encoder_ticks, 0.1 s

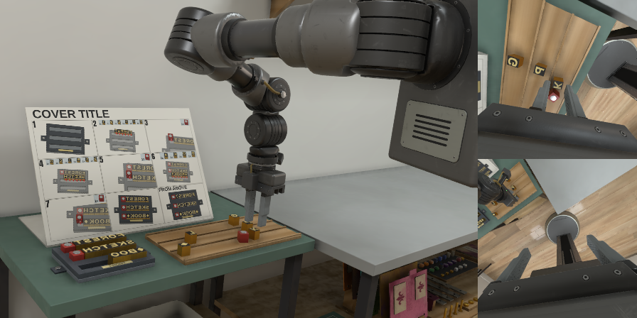R joints 140 3 -89 116 -67 45 -147, 317 8 451, 0 0 -100, 0 -100 0, 110. L joints 87 30 -113 102 -66 -7 -84, 487 224 55, 0 0 -100, -91 -42 0, 29. Torso joints 802. Camera -509 710 430, 90 -39 -21, -37 -92 10
3638,2082,1041,3364,1291,2564,380,110,3039,2385,758,3211,1295,1963,1095,29,802

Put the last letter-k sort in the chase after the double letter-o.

3638,2081,1041,3364,1291,2564,380,110,3033,2385,757,3208,1299,1958,1095,29,802
